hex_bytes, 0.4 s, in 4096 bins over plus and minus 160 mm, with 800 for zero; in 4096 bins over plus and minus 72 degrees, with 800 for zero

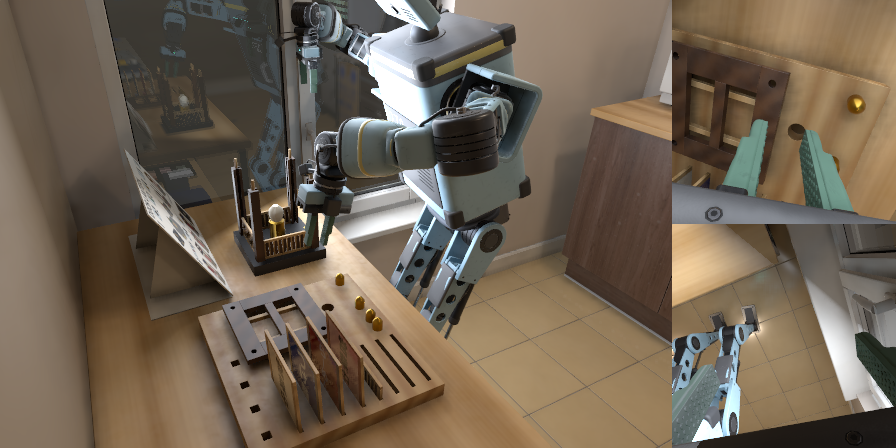R -92 411 1637, 0 100 0, -31 0 95, 110. L -51 582 962, -22 97 -11, 87 25 42, 28. Base. Camera 757, -1 49 87, 100 1 0

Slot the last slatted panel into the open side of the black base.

8008008008008008000002AD82098C84B8057F7BF7800800800
